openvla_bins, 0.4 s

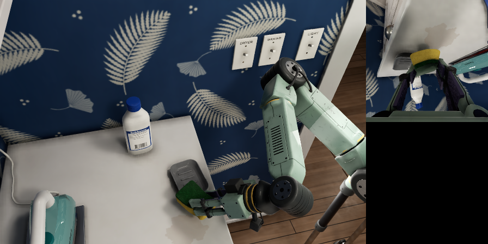R 55 203 852, -68 20 70, -59 42 -69, 45. Camera 848, 0 -68 -73

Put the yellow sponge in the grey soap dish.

122 105 151 130 149 154 92
